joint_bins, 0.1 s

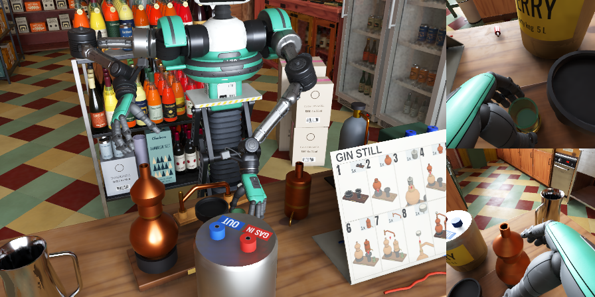R joints 63 102 -68 127 55 -42 103, 458 -374 362, 44 45 -78, 71 -71 -1, 96, tips 15 -12 123, 21 105 124, 3 105 125, -13 106 121, -28 103 103. L joints 76 -1 -117 60 -129 42 -62, 534 -124 82, -3 -43 -90, -94 -29 17, 58, tips 15 -10 124, 21 -83 126, 4 -83 126, -12 -82 122, -28 -83 109. Torso joints 432. Base. Camera 1425 -421 811, -85 24 -46, 29 96 -3

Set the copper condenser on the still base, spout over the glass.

128 127 128 128 127 127 129 255 128 128 128 128 128 128 128 128 128 128 128 128 128 128 128 128 129 128 129 128 128 128 159 128 128 128 128 128 128 128 128 128 128 128 128 127 126 128 128 128 128 128
